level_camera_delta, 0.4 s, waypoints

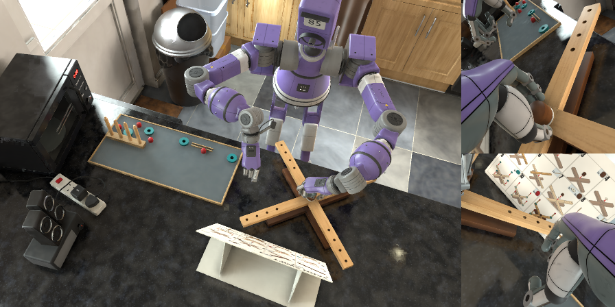R 93 1213 746, 0 100 0, -1 0 -100, 28, tips 16 18 107, 16 76 107, 6 44 74, -10 40 66. L 312 1252 672, 2 100 0, 94 -1 -35, 39, tips 14 -20 124, 24 -74 125, 7 -74 125, -10 -40 64. Base. Camera 1345, 1 82 57, 100 -1 0

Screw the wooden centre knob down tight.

R501500500500500500499t500500500i500500500m500500500r500500499 L501500500499415500501t500500500i500500500m500500500r500500500 B500500500
